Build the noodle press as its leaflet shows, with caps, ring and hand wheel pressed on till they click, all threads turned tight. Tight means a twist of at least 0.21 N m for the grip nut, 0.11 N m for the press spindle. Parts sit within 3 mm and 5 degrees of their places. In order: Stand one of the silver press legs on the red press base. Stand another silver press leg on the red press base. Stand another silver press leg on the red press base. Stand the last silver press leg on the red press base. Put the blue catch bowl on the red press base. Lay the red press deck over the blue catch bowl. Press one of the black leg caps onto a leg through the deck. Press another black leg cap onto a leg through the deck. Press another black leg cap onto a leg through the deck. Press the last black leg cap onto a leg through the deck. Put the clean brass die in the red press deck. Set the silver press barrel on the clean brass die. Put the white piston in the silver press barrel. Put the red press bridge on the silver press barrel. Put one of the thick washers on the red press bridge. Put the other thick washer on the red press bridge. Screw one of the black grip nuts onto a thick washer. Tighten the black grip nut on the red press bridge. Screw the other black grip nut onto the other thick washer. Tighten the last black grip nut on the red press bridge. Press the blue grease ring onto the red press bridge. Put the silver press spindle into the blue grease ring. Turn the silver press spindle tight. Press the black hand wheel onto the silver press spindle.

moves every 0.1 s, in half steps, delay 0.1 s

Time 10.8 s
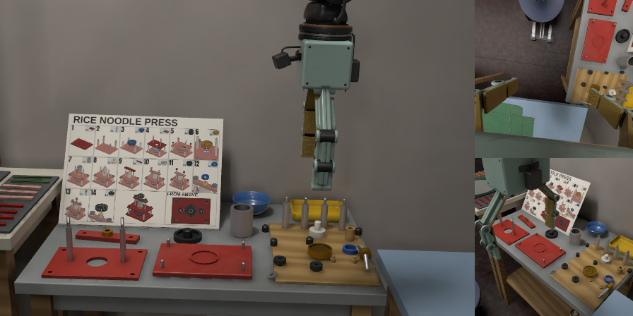C517 R537584503500600500501500600176e453421476

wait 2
R500498500e496504499
Re491508497
Re490512496
Re487514496
Re486518494
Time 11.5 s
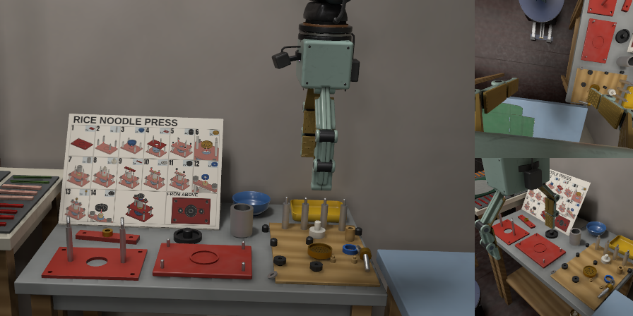C517 R537583503500600500501500600176e450423475

Re483520495
Re483524495
Re482526493
Re482528493
Re482528493
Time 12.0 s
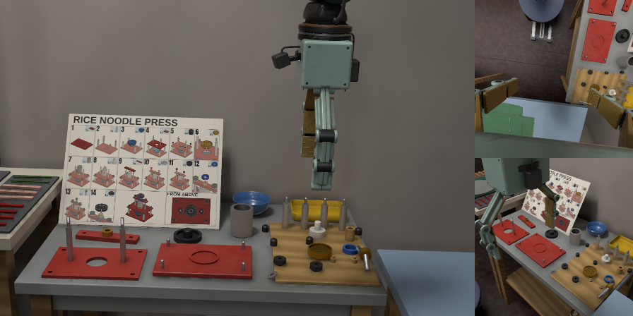C517 R537583503500600500501500600176e445429474

Re483530495
Re483530495
Re483530495
Re483530495
Re486530494
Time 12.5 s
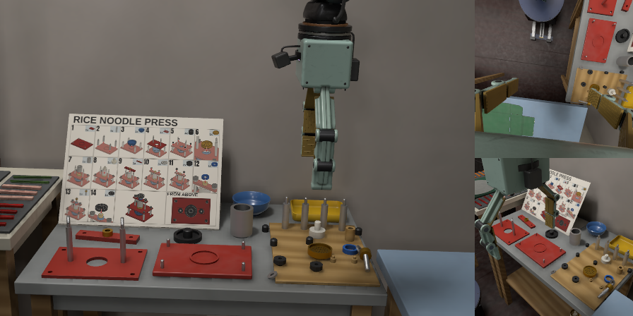C517 R537583503500600500501500600176e440437472

R500502500e490526496
Re491522497
Re493518499
R500502500
Re499508499
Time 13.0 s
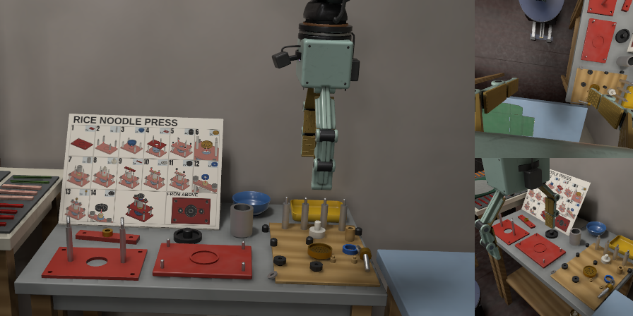C517 R537583503500600500501500600176e438443471

hold
hold
hold
hold
R499508516500500500460
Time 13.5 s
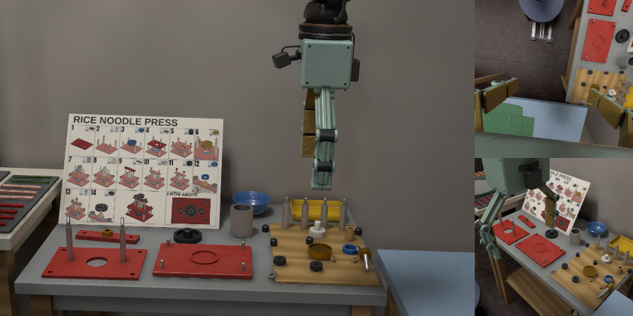C517 R537583503500600500501500600176e438443471

R499514535500500500460
R499522561500500500460
R498526579500500500460
R498530593500500500460
R498532596500500500460
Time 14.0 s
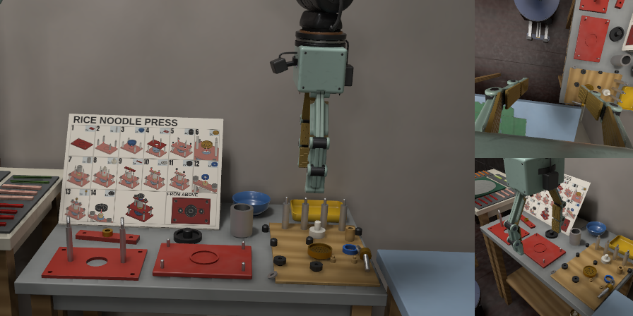C517 R536589521500600499501501600121e442448481

R497534598501500499460
R497534598504500499460
R498532596504498499460
R498532596503498500460
R497534598503500500470
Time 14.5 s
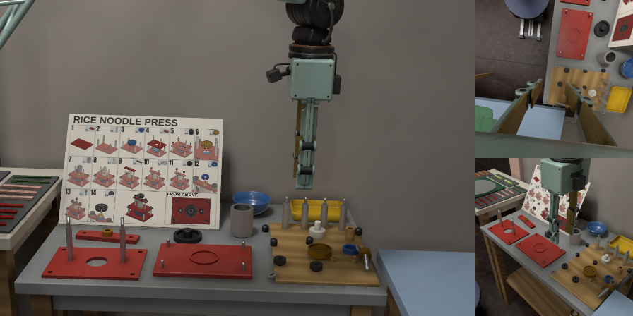C517 R536598548499600499501501600049e448456497

R498534599
R498532596
R498532596
R500534598
R498536599
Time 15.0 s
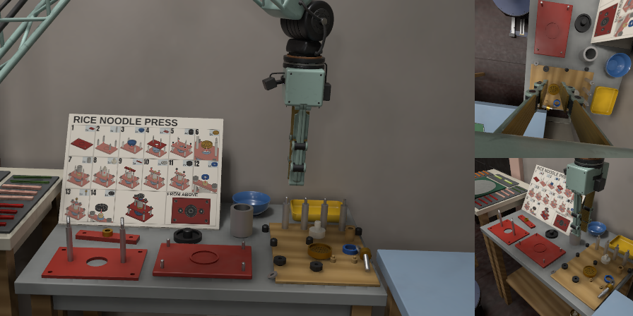C517 R536607575499600498501502600034e453467513

R498536596
R498536596
R498540593
R498542588
R498542576
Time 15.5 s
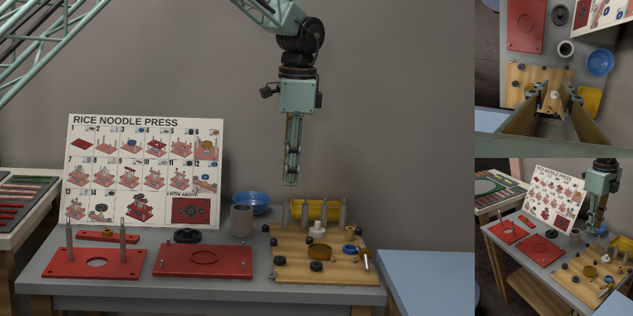C517 R535618600499600498501502600034e457482531

R501540559
R502532535
R500524517
R501512504
hold
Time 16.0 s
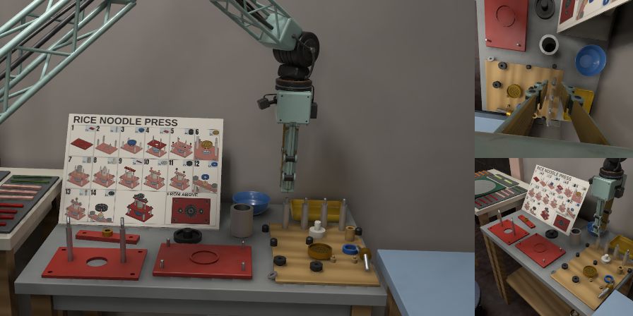C517 R535626610500600499501501600034e458489537

hold
hold
R500500500
hold
hold
R500520500
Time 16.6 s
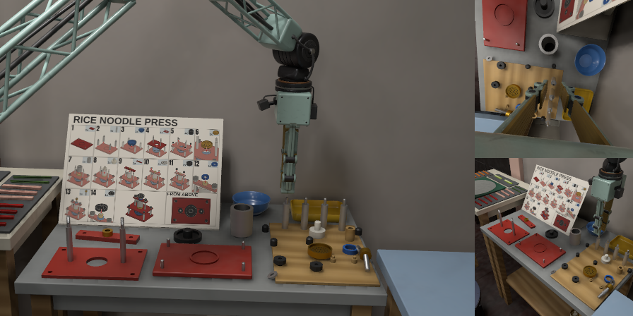C517 R535625610500600500501500600034e458489537

R500540500
R500560500
R501562499
R503550500
R500534500
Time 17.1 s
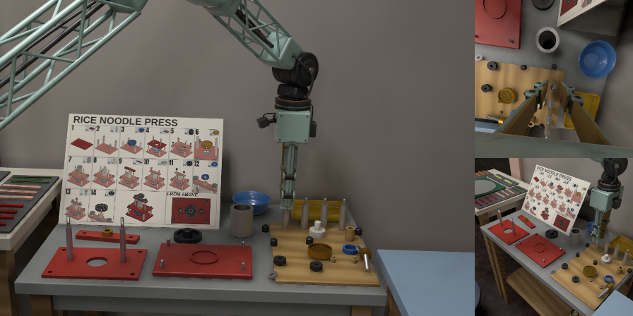C517 R535640609499600500501500600034e462495540

R497516500
hold
hold
R500498500500500500474
hold
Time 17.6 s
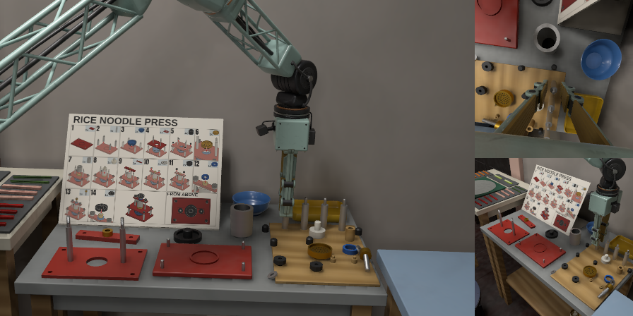C517 R535642609500600500501500600034e462496540

hold
hold
hold
hold
hold
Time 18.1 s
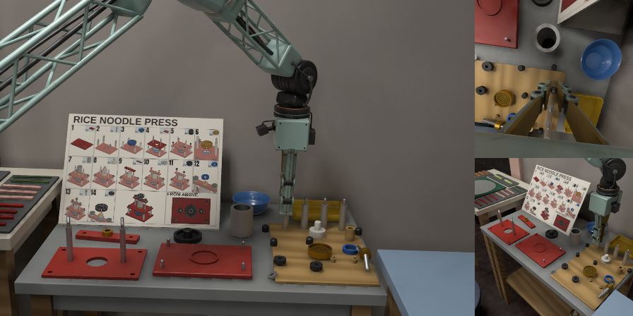C517 R535642609500600500501500600016e462496540

hold
R500482500
R500466500
R493460493
R484470485
R461478465
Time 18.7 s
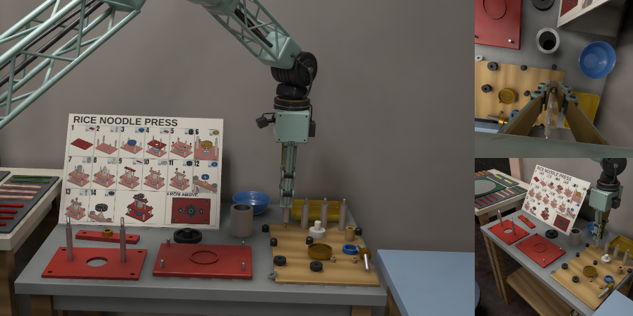C517 R534635608500600500501500600016e459490538

R439484445
R424490434
R420492430
R417496427
R417496427
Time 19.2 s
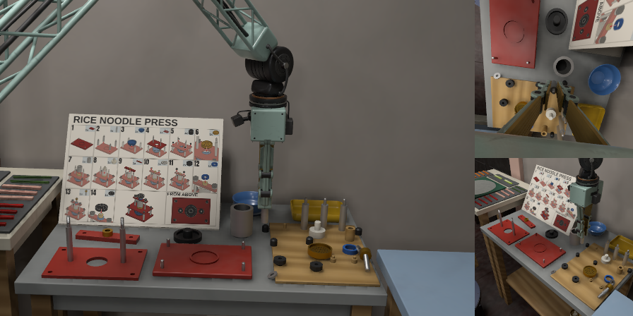C517 R516632593502600502501498600016e447471527

R417496427
R419496429
R417498427
R417498427
R417498427
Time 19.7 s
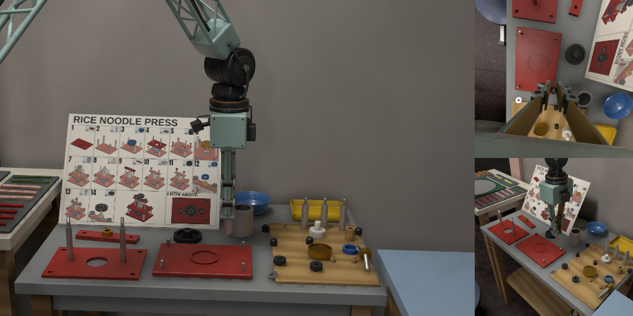C517 R493631573501600501501499600016e434457516

R419498429
R417496430
R419498431
R429498438
R442498448
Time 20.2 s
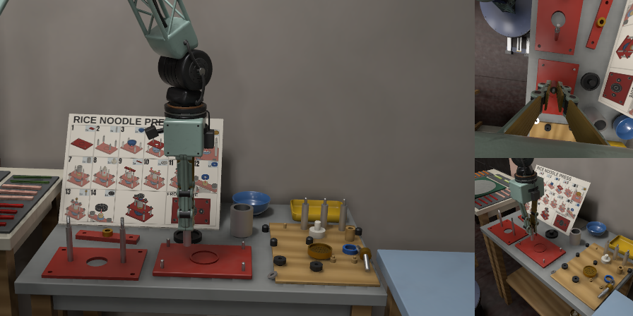C517 R470631554502600501501499600016e423447506

R460498464
R476500476
R490502490
hold
hold
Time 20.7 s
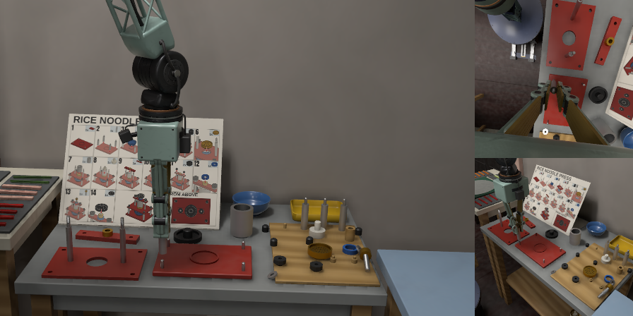C517 R462631546500600500501500600016e420444504

hold
hold
hold
R500498500
hold
hold
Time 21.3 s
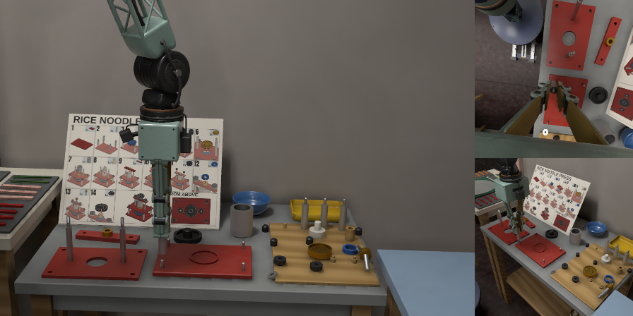C517 R462630546500600500501500600016e420444504

hold
R500514500
R500526500
R500530500
R500526500
R499524501
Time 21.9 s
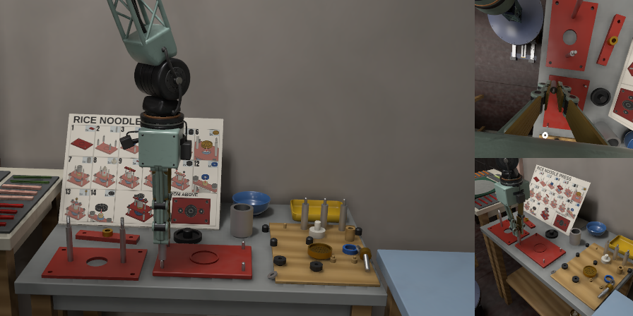C517 R462636546499600500501500600016e424447507

R500522500
R500516500
R500512500
hold
hold
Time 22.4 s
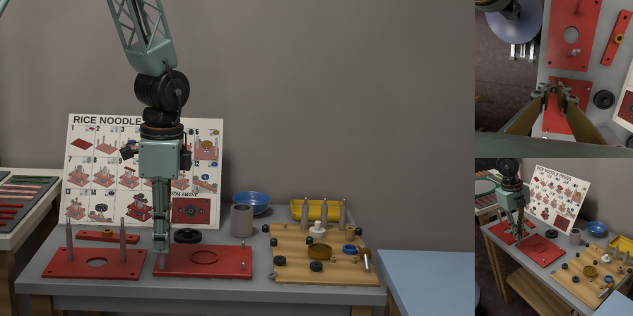C517 R462640546500600500501500600016e426449510

R500504500500500500514
hold
hold
R501500501
hold
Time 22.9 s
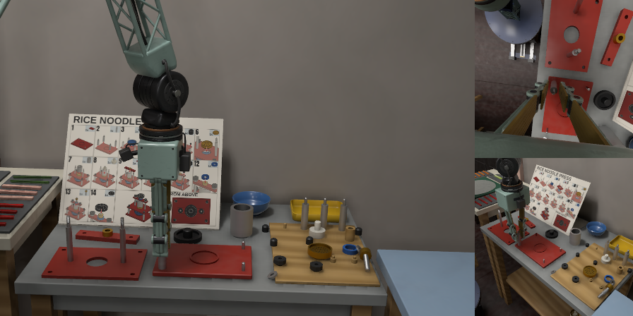C517 R462641546500600500501500600030e426450510

hold
hold
R500482500
R500464500500500500504
R499444499
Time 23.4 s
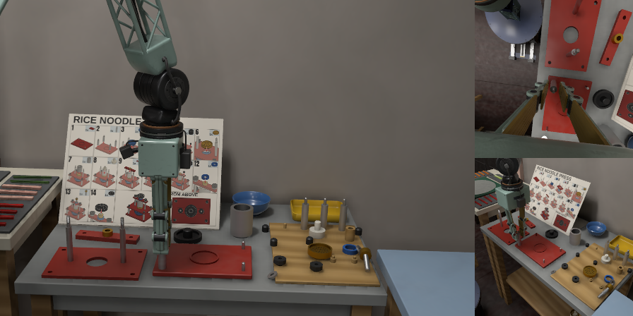C517 R462636546500600500501500600030e423447507

R503438503
R517442511
R537458528
R560476545
R574486556
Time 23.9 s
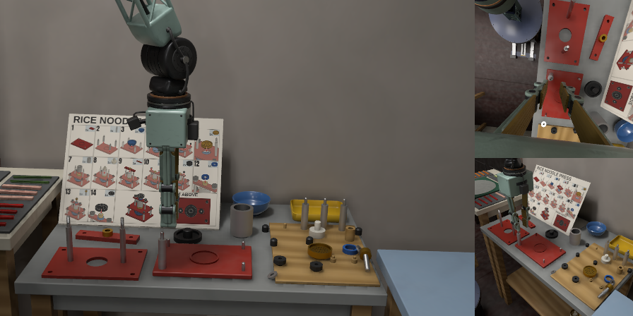C517 R470623552500600500501500600034e420444502

R583498561
R584502563
R584506566
R581506563
R583506561
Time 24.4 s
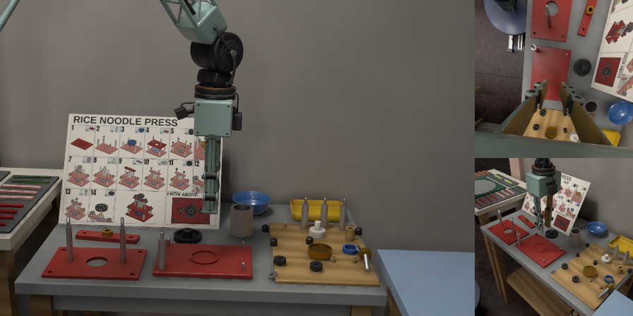C517 R492623569498600499501501600034e433454513

R584506563
R584506563
R584506563
R584506563
R581506563
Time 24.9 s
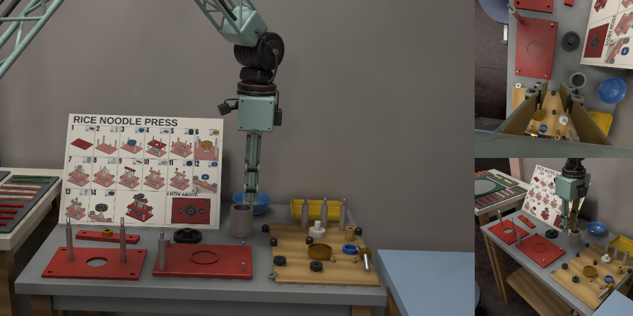C517 R515624585498600498501502600034e447469523

R581506563
R583506564
R583508561
R580506559
R571506553
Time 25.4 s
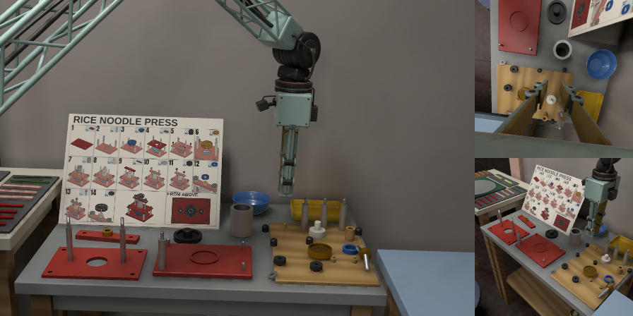C517 R538624602498600498501502600034e460487533

R557506545
R541504532
R526504520
R513502510
hold
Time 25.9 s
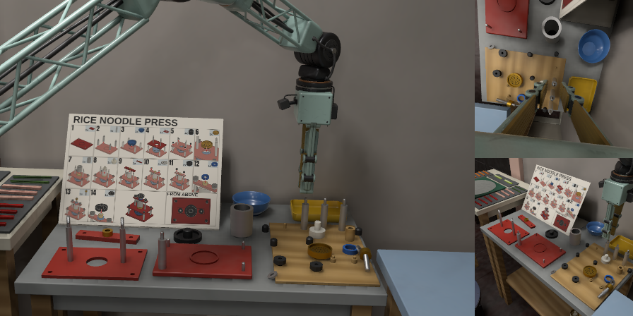C517 R548625609499600499501501600034e466497537

hold
hold
hold
hold
hold
R500512500
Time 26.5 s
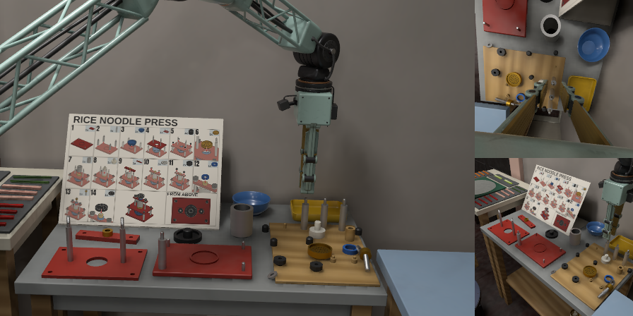C517 R548625609500600500501500600034e465497537

R501526499
R501542499
R500550500
R501552501
R500544500
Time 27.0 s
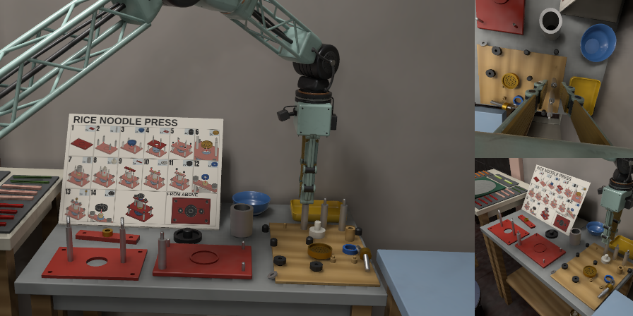C517 R548635609500600499501501600034e468502539

R500532500
R500522500
R500510500
hold
hold
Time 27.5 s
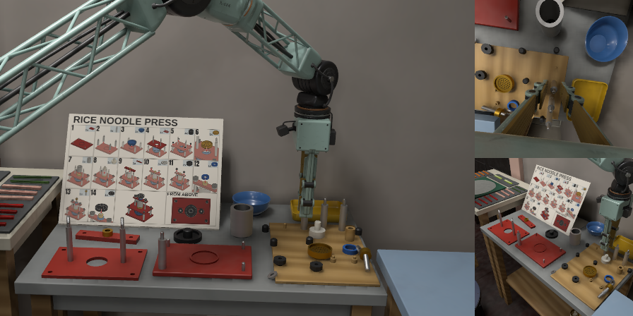C517 R548642609500600500501500600034e469504540

R500500500500500500474
R500500500
hold
hold
hold
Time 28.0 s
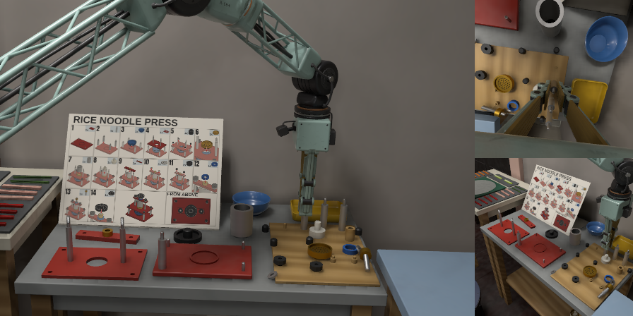C517 R548641609500600500501500600017e469504540

hold
hold
hold
R500480500
R497458500
R486432494
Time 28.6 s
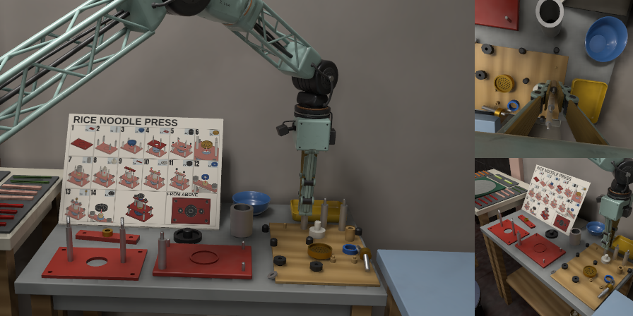C517 R548639609500600500501500600016e468501539

R470422488
R442428474
R419450465
R405474460
R401488459
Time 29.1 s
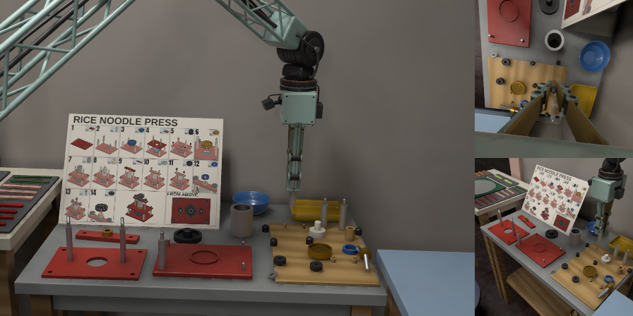C517 R533622603502600501501499600016e454480531

R399496457
R401498456
R399498457
R401498459
R412498461
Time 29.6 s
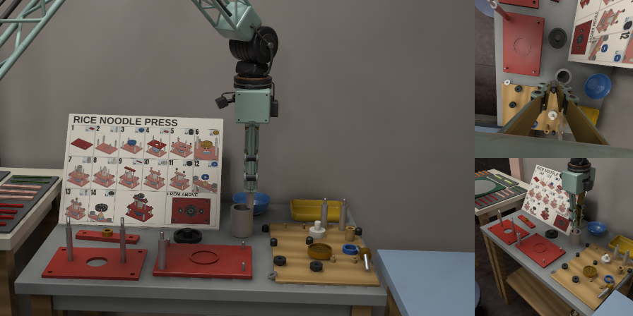C517 R505621592502600501501499600016e437463523

R428498468
R449500478
R469502486
R486502494
hold
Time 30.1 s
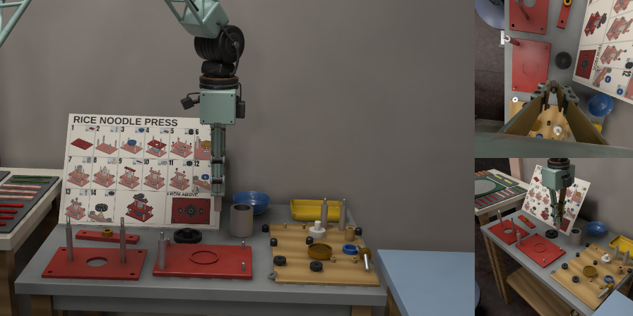C517 R490621585501600500501500600016e430457520

hold
R500500500
hold
hold
hold
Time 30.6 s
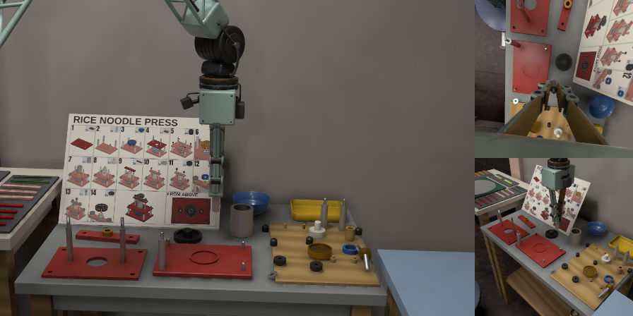C517 R490621585500600500501500600016e431457520

hold
R501500499
R504500496 B500500502
R507500493500502500500 B500500504
R513500490500504500500 B500500506
R517500486500504500500 B500500508
R520500480500504500500 B500500510
R522498477500504500500 B500500511
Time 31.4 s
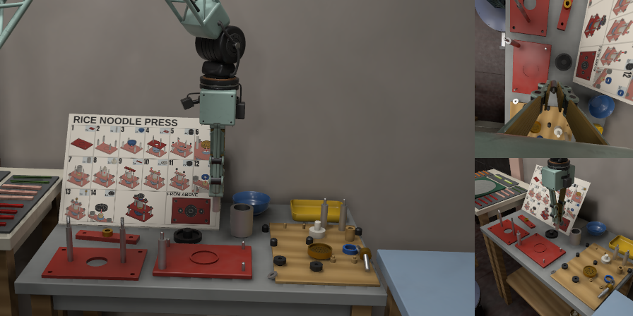C517 R490621585499600500501500600016e431457520

R525498474500506497500 B500500513
R531500471499506499500 B500500515
R532500470499506499500 B500500517
R535502467500508500500 B500500518
R536500463500508500500 B500500519
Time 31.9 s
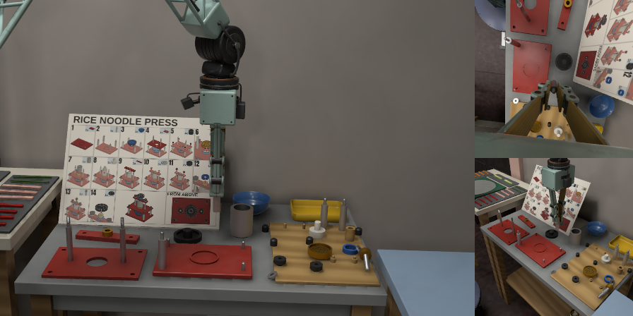C517 R490621585500600500501500600016e431457520

R539500460500508500500 B500500520
R541498459499508499500 B500500521
R542500457499508499500 B500500522
R543500456499510499500 B500500523
R545500454499510499500 B500500523
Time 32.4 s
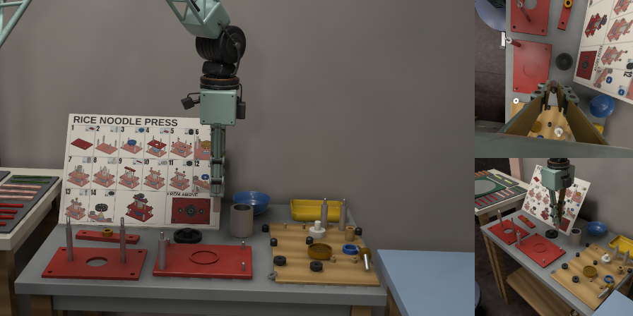C517 R491621584500600500501500600016e431457520

R545500454499510499500 B500500524
R546500456499510499500 B500500524
R546500456499510499500 B500500524
R545500454500510500500 B500500524
R543500456500508500500 B500500523
